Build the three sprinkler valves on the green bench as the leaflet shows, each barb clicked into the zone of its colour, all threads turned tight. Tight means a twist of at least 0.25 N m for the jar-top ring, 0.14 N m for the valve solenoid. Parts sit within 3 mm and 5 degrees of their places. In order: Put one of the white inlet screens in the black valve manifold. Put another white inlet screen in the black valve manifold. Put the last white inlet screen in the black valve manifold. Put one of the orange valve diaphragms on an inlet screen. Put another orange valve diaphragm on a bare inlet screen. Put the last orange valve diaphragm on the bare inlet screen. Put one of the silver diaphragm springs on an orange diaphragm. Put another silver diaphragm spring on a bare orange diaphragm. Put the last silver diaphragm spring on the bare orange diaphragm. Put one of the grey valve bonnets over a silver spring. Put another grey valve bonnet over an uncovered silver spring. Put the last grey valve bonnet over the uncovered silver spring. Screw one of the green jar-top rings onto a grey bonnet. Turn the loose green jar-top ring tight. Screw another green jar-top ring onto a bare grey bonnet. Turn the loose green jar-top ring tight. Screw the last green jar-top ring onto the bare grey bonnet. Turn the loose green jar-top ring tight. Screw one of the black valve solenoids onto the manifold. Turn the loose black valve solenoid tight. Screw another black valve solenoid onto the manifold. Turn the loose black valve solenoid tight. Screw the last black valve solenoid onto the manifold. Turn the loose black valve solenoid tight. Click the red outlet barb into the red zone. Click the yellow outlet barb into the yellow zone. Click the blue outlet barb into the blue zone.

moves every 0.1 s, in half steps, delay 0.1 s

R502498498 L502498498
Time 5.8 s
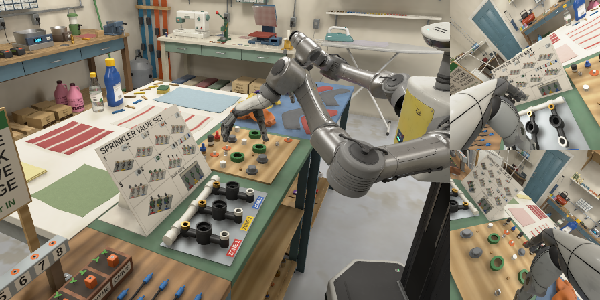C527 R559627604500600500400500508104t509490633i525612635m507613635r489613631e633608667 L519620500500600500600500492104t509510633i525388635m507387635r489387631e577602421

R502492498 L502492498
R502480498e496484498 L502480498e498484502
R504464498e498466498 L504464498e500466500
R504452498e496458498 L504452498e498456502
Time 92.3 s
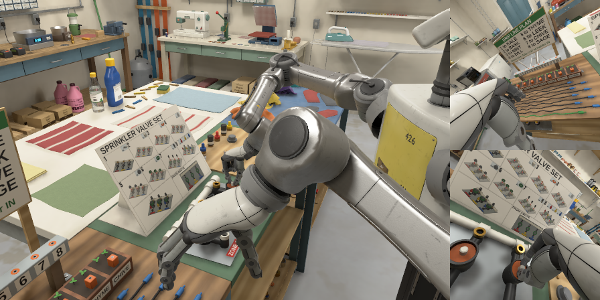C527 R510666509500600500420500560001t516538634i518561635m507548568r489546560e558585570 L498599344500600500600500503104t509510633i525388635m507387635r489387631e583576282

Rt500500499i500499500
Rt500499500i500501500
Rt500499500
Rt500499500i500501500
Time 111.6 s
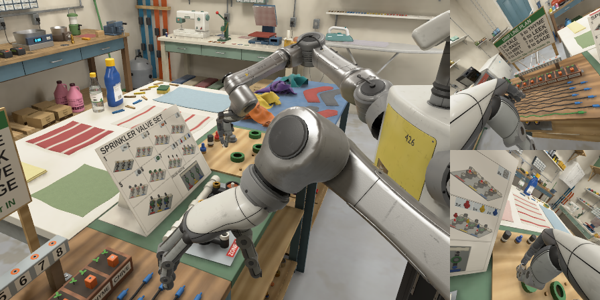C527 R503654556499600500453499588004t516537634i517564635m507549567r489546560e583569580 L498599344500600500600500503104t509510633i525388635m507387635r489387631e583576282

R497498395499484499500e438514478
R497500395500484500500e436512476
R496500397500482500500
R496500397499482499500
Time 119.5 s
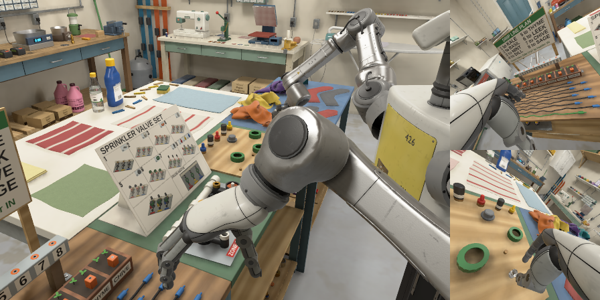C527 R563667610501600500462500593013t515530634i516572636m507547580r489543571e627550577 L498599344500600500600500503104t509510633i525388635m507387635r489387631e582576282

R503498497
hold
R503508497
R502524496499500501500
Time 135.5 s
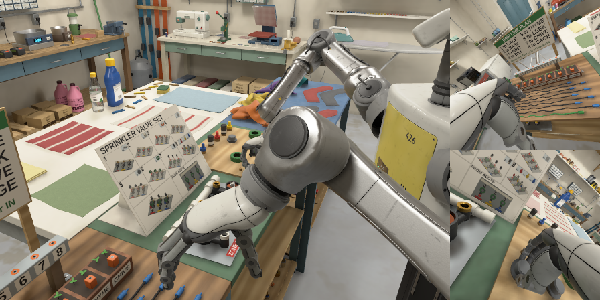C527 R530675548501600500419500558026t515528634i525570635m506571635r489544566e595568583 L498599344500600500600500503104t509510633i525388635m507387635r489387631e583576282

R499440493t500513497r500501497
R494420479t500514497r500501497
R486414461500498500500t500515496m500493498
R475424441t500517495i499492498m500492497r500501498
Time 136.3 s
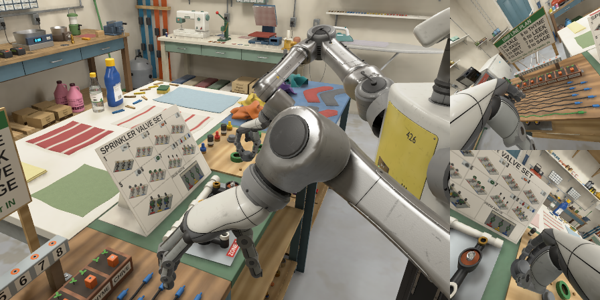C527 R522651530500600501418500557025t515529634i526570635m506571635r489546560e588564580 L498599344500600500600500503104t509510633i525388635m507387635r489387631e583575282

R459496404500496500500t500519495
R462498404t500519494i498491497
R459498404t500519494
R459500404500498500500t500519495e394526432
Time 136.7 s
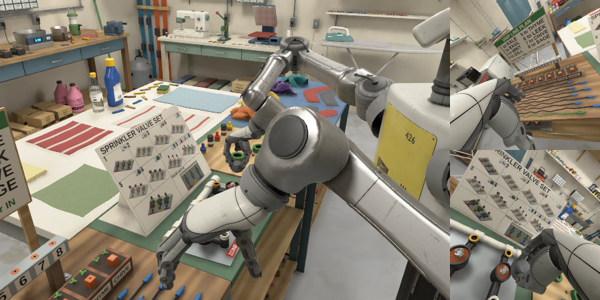C527 R511650507500600501417500556025t515529634i526570635m506571635r489546560e557574568 L498599344500600500600500503104t509510633i525388635m507387635r489387631e583575282

R459498404t500519495
R460498406500496503500t500519495
R460498406t500520495m500491497
R460498406499498501500t500520495
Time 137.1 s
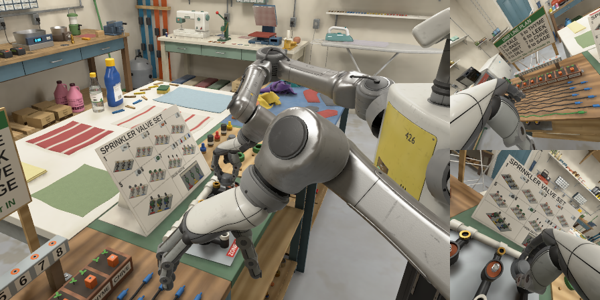C527 R503651488500600501416500554025t515529634i525570635m506570635r489546560e541578556 L498599344500600500600500503104t509510633i525388635m507387635r489387631e583575282

R462500407t500520495
R460502408500498500500t500520494
R461506410t499519494
R468514423499496501500t499519494
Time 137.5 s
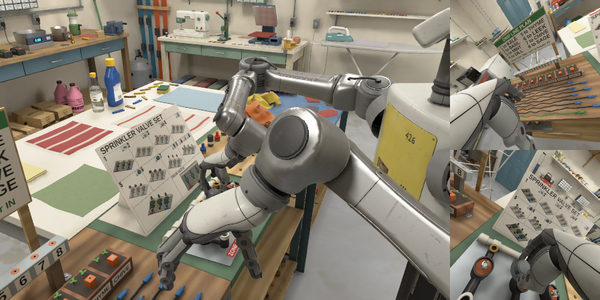C527 R492651464501600501415500553025t515529634i525570635m507571635r489546560e524583531 L498599343500600500600500503104t509510633i525388635m507387635r489387631e583575282

R475522441t499519494
R485530467t499519494
R496534490t499519494
R501522501t499519494
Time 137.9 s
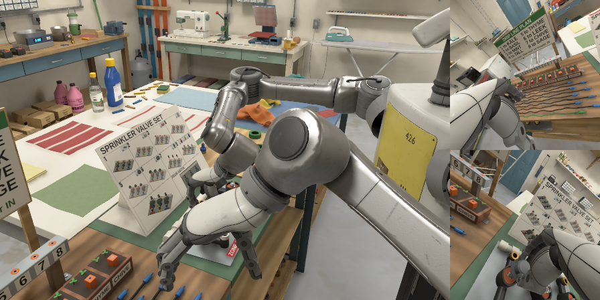C527 R487657453501600501415500552025t515529634i525570635m507571635r489546560e521588523 L498599343500600500600500503104t509510633i525388635m507387635r489387631e583575282

Rt498513497i500494499m500493498
Rt498513497
Rt498513497
Rt498513497
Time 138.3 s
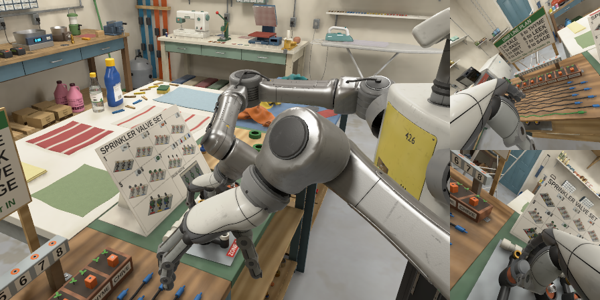C527 R487659453500600501415500552026t515528634i526570635m507571635r489546560e521588523 L498599344500600500600500503104t509510633i525388635m507387635r489387631e583575282

Rt498513496
Rt498514496
Rt498514496
R503498503t498513497
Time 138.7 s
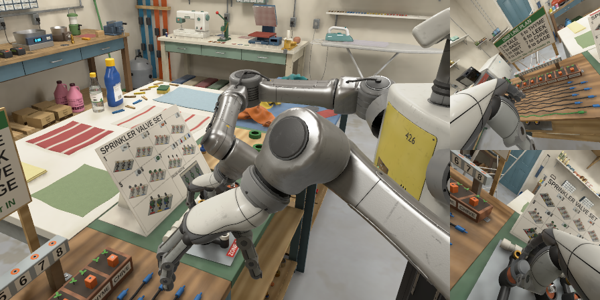C527 R487659453500600501415500552026t515528634i526570635m507571635r489546560e521588523 L498599343500600500600500503104t509510633i525388635m507387635r489387631e583575282

Rt498513497
Rt498513497
Rt498513497
R503500503t498513497
R503504503t498513497
R503508503t498514497
R503512503t498514497
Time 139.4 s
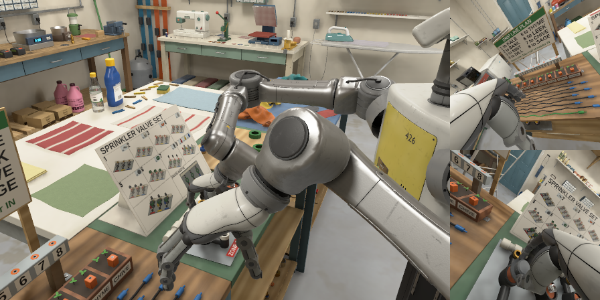C527 R487660453500600501415500552026t515528634i526569635m507571635r489546560e521588523 L498599343500600500600500503104t509510633i525388635m506387635r489387631e583575282

R503516503t498513497
R501516501t498513496
R501514501t498513496
R501514501t498513496
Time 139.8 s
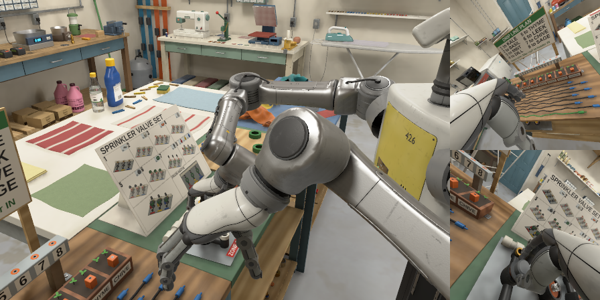C527 R487663453500600501415500552026t515528634i526570635m507571635r489546560e521590523 L498599343500600500600500503104t509510633i525388635m507387635r489387631e583575282

R501512501t498513497
Rt498513497
R504500502t498513497
Rt498514497
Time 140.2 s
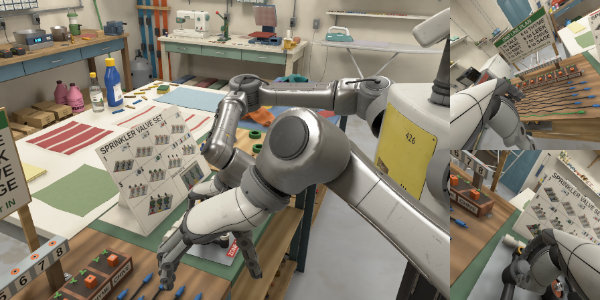C527 R487665453500600501415500552026t515528634i526569635m507570635r489546560e521592523 L498599343500600500600500503104t509510633i525388635m507387635r489387631e583575282

Rt498514497
Rt499507499i499497499m500497499
Rt500500499i500499500m500499500
Rt500499500i500501500m500501500
hold
Rt500499500i500501500m500501500
Ri500502500m500501500
Rt499495500i500506500m500506500
Rt499495500i500511500m500507500r500498505
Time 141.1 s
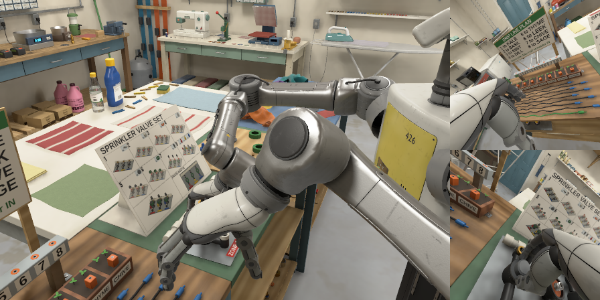C527 R488665453500600501415500552030t514525634i526571635m507572635r489546560e521592523 L498599343500600500600500503104t509510633i525388635m507387635r489387631e583575282

Rt499497500i499509500r500497507
Ri499504500r500497507
R501484501t500501500i500499500r500499506
R501462501r500500504
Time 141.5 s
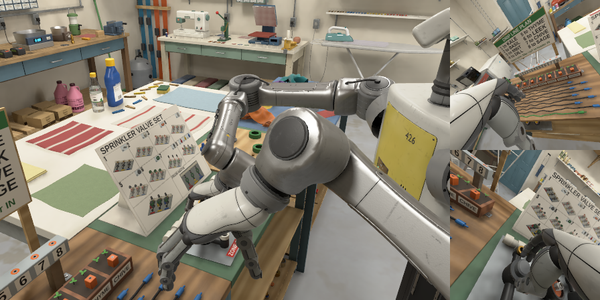C527 R488665453500600501415500552042t514521634i526581635m507579635r489543566e521592523 L498599343500600500600500503104t509510633i525388635m507387635r489387631e583575282

R503440506i500499500r500500503
R507428513500502500500
R519434534500504500500r500500501
R532450566500504500500
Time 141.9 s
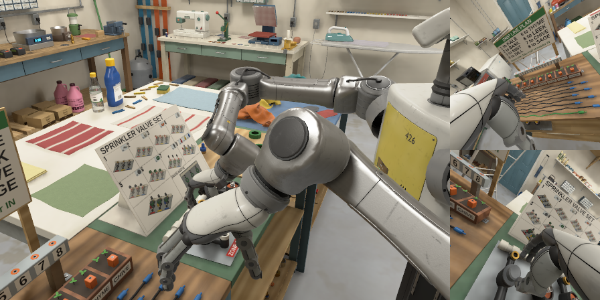C527 R488654454500600500415500553041t514522634i526579635m507579635r489543571e521585525 L498599343500600500600500503104t509510633i525388635m507387635r489387631e583575282

R543468589500506500500
R547484599501508499500
R547494599501508499500
R547498599500508500500
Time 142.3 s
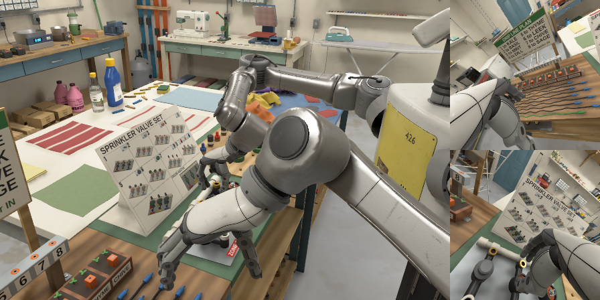C527 R496646471499600500417499556041t514522634i526579635m507579635r489543571e529578540 L498599344500600500600500503104t509510633i525388635m507387635r489387631e583575282

R548500600500508500500
R550500599500508497500
R548500598500508497500
R547498599501508499500
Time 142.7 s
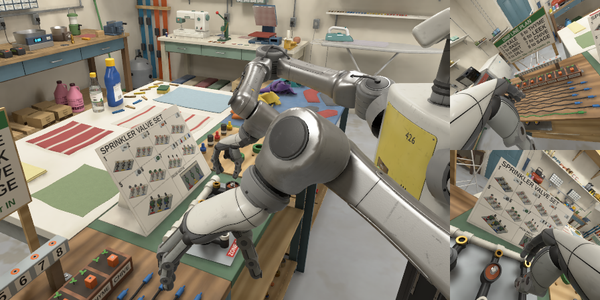C527 R506646493499600500421499561041t514522634i526579635m507579635r489543571e545575559 L498599344500600500600500503104t509510633i525388635m507387635r489387631e583575282

R547498599501508499500
R547500596501508499500
R547498596500508500500
R548498598500508500500
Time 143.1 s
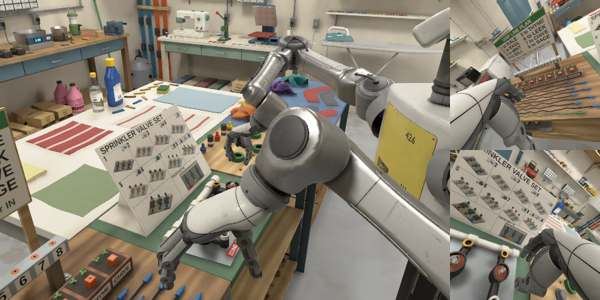C527 R516646514500600500424500565041t514522634i526579635m507579635r489543571e567569574 L498599344500600500600500503104t509510633i525388635m507387635r489387631e583575282

R548498598500508500500
R547498596500508500500
R547498596500508500500
R547498596500508500500
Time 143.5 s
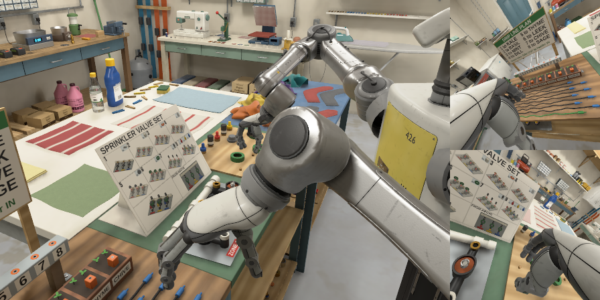C527 R526646536500600500428500570041t514522634i526579635m507579635r489543571e594561581 L498599344500600500600500503104t509510633i525388635m507387635r489387631e583575282

R547504596500508500500
R547512596501508501500
R543524586501508501500
R535538569500506500500e531494495
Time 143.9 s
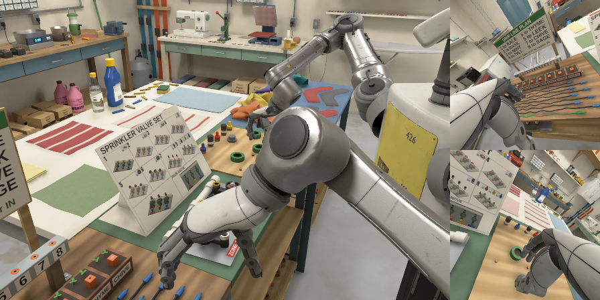C527 R536648557499600500433500574041t514522634i526579635m507579635r489543571e616552580 L498599344500600500600500503104t509510633i525388635m507387635r489387631e583575282

R525548550
R517556536500502500500
R512560522
R507556507503502500500
